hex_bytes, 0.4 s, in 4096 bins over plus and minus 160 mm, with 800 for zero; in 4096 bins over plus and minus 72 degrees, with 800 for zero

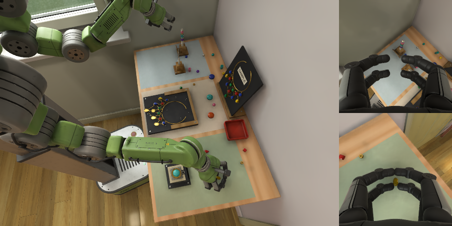R 140 773 90, 52 82 -23, -40 0 -92, 0, tips 18 -8 130, 18 5 130, -18 11 131, -18 -11 131. L -69 553 736, 30 82 49, 85 0 -53, 22, tips 18 19 130, 18 -19 131, -18 -19 131, -18 19 131. Base. Camera 804, -8 89 45, 100 8 0

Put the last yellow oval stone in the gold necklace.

77938E6B182980A7D0FFF800800800800800800800800800800800800800800800800800800D38800800800800800800800800800800800800800800800
